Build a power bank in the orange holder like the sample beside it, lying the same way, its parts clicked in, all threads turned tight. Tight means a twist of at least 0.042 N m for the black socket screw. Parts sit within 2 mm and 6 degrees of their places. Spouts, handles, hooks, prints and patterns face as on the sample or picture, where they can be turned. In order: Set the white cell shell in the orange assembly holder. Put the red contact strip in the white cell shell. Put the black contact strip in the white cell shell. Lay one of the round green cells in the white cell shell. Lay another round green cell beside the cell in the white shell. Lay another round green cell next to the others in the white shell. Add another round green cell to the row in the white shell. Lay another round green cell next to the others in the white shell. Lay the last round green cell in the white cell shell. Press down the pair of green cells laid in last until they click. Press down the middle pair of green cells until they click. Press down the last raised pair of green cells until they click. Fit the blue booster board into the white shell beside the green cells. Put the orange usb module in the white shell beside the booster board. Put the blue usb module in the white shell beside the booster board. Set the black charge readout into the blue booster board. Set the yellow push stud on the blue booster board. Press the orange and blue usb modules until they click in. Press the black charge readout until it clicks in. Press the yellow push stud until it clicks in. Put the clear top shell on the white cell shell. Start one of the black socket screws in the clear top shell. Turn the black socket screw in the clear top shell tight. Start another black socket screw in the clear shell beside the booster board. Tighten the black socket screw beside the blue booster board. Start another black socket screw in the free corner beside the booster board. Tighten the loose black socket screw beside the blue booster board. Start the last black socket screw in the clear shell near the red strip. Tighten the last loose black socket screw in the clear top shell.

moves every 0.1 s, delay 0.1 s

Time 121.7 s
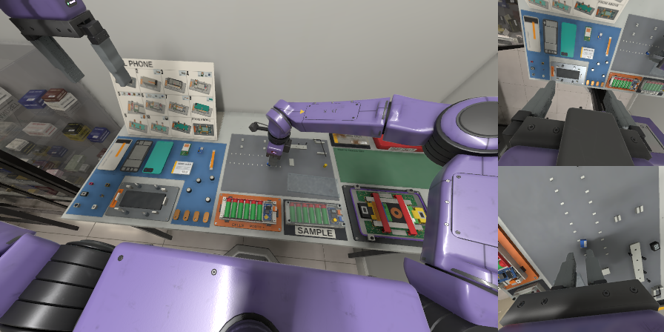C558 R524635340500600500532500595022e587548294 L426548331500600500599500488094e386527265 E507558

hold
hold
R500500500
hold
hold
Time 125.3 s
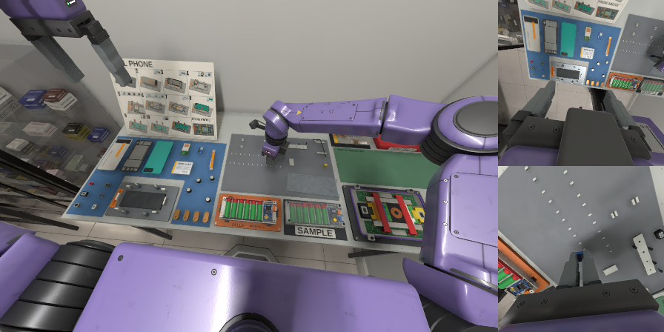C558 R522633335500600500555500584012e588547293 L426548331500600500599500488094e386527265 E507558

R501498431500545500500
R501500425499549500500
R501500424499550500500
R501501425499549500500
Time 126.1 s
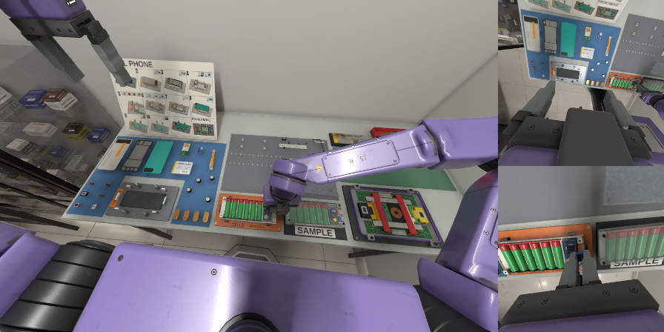C558 R522633291500600501600500497012e598543287 L426548332500600500599500488094e386527266 E507558

R500506494
hold
hold
hold
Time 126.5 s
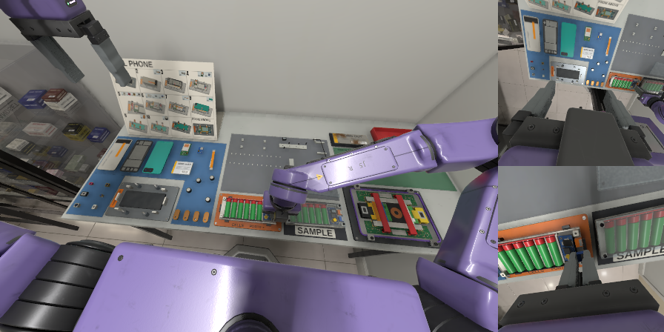C558 R522635288500600500600500491012e598544287 L426548332500600500599500488094e386527265 E507558

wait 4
R500501500
R500502500
R500505500
R500506500
R500508500
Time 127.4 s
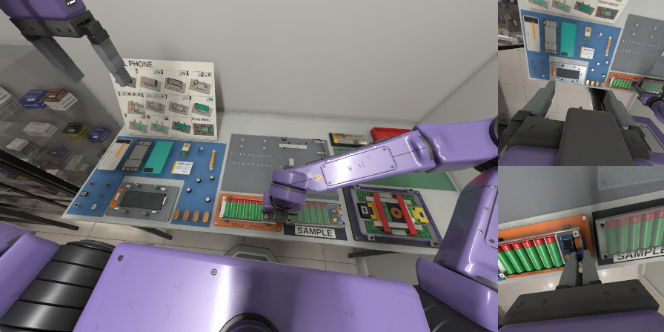C558 R522636288500600500600500491012e598545288 L426548332500600500599500488094e386527265 E507558

R500508500
R500507500
R500506500
R500503500
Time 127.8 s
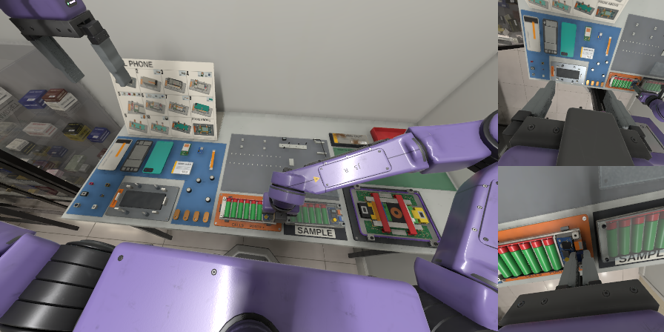C558 R522639288500600500600500491012e597546289 L426548332500600500599500488094e386527266 E507558

hold
hold
hold
R500500500500500500510
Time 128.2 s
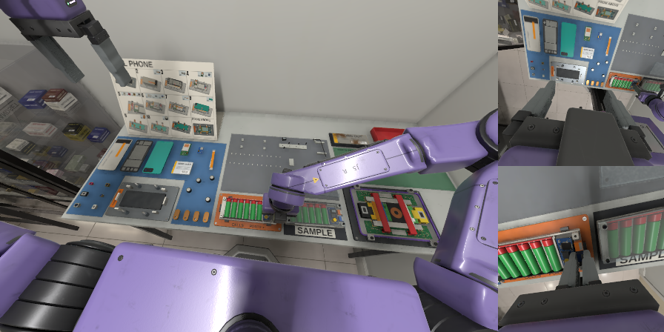C558 R522639288500600500600500491012e597546289 L426548332500600500599500488094e386527266 E507558

hold
hold
hold
R498499500
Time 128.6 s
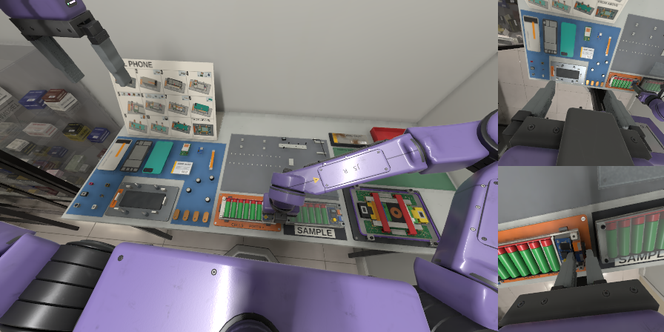C558 R522639288500600500600500491021e597546289 L426548332500600500599500488094e386527266 E507558

R498494500
R498487502
R499480505500497501500
R502479515500491500500
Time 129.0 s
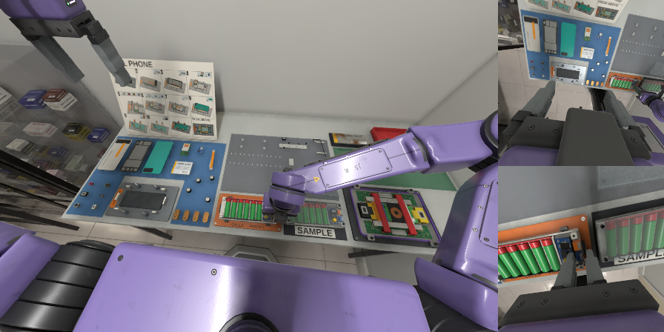C558 R522636288500600500600500491022e598544287 L426548331500600500599500488094e386527265 E507558

R507485531500482500500
R511493548500472500500
R515498561500464500500
R517501568500460500500
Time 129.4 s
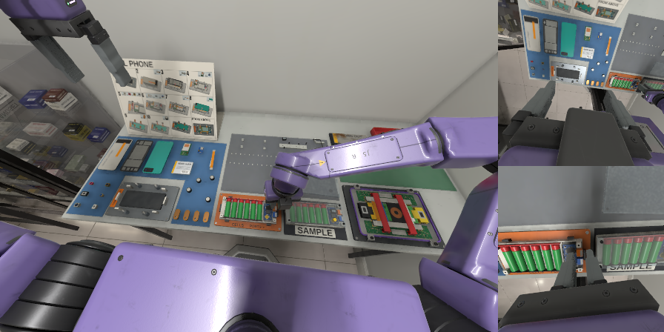C558 R524631298500600500599500511022e600543286 L426548332500600500599500488094e386527266 E507558

R517501571500458500500
R517502572501458500500
R516502572501458500500
R516502571501457500500
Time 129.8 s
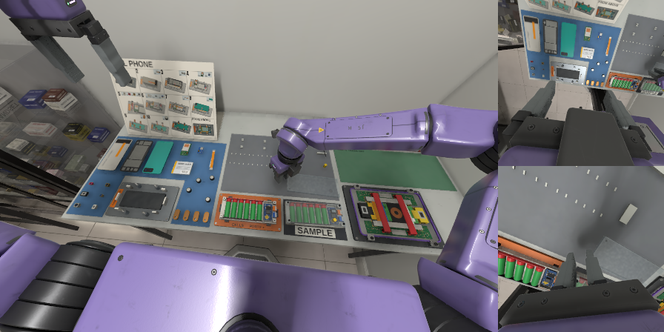C558 R530632323500600499582500558022e599544287 L426548332500600500599500488094e386527265 E507558

R516501572501457500500
R517502572501457500500
R517502572501458500500
R516503569501459500500
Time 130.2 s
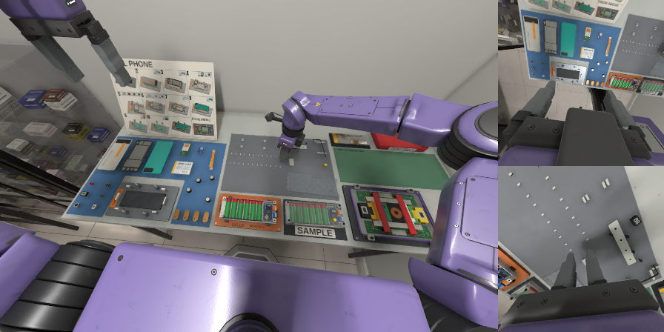C558 R537632352500600499535501594022e589551295 L426548332500600500599500488094e386527265 E507558

R514504563501462500500
R511506550501470500500
R507507533501480500500
R503508518501489500500
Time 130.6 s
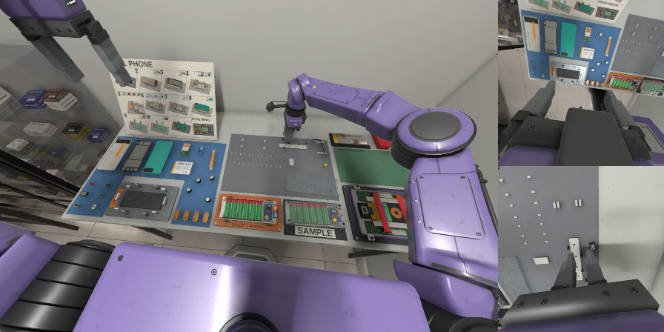C558 R542634373500600499492501600022e577560300 L426548331500600500599500488094e386527265 E507558

R501506507
R500504502
hold
hold
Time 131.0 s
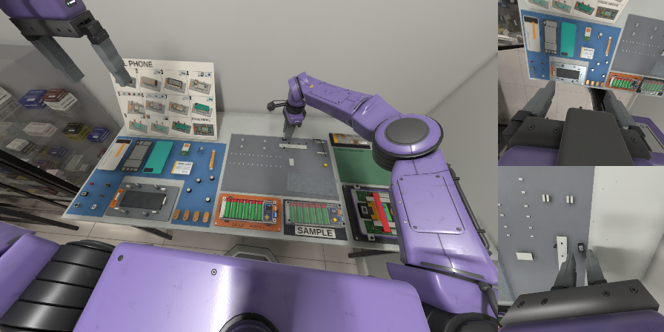C558 R543636376500600500486500599022e575562301 L426548332500600500599500488094e386527265 E507558

hold
R500500500
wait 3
R498503500500501500500
R496505500500502500500
R495509500500503500500
